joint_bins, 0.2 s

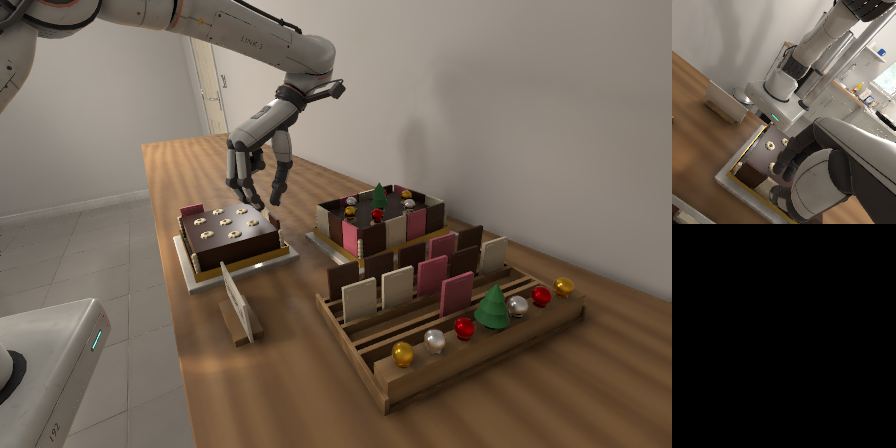R joints -28 37 70 -50 147 135, 496 243 905, -6 -2 -100, -97 -24 7, 16, tips 21 47 176, 33 84 178, 9 84 178, -14 61 82, -32 58 73. Torso joints 395. Camera 438 -406 1121, 27 87 -41, 94 -33 -6

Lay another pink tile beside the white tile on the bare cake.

130 124 122 82 158 74 35 128 129 128 128 128 128 128 128 128 128 123 131 129 127 131 128
